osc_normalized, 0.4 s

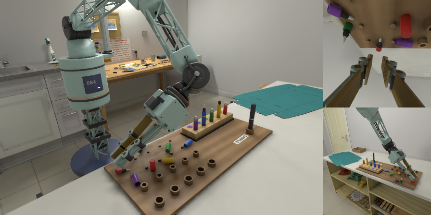R 930 -241 75, -21 -77 -60, 97 -26 0, 27. Base. Camera 1399 -447 440, -72 58 -39, 64 76 -5

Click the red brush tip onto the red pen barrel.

[0.008, -0.003, -0.167, 0.000, 0.000, 0.014, 0.70, 0.000, 0.000, 0.000]
